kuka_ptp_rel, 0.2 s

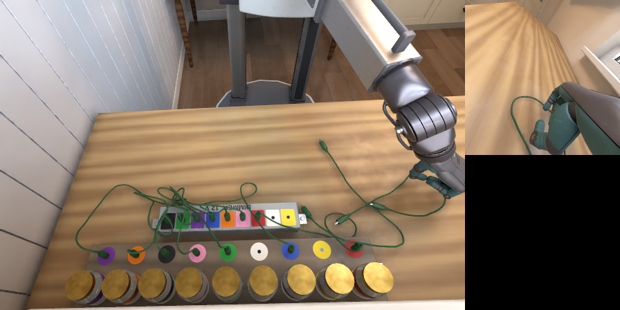R joints -23 81 213 33 -61 -62, 694 379 20, -1 0 -100, 27 96 0, 7, tips 18 29 104, 18 66 105, 6 36 87, -9 31 78, -18 32 70. Torso joints 609. Base. Camera 1026 -17 582, -55 -11 -83, -12 99 -5

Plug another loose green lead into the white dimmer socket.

PTP_REL {A1 -0.02, A2 -0.83, A3 2.0, A4 0.25, A5 0.70, A6 -0.51}
GRIP(6.5)
